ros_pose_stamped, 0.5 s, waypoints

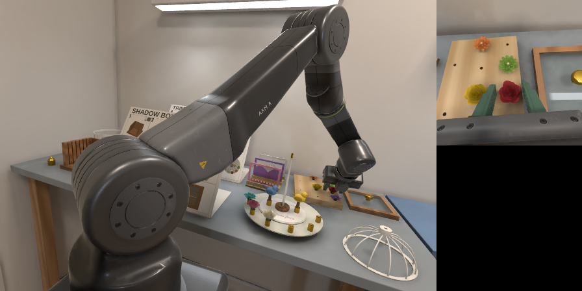R 687 -398 843, 68 -1 -73, -1 -100 0, 44. Base. Camera -157 -173 1162, 93 26 -25, 29 -95 9
pose: {position: {x: 0.6868, y: -0.3984, z: 0.8429}, orientation: {x: 0.931, y: -0.003, z: 0.365, w: 0.002}}
gripper: {position: 0.0436}
base: {forward: 0.0000, left: 0.0000, turn_left: 0.000}

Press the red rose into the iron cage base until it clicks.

pose: {position: {x: 0.6864, y: -0.3982, z: 0.8425}, orientation: {x: 0.930, y: -0.002, z: 0.367, w: 0.004}}
gripper: {position: 0.0391}
base: {forward: 0.0001, left: 0.0000, turn_left: 0.000}
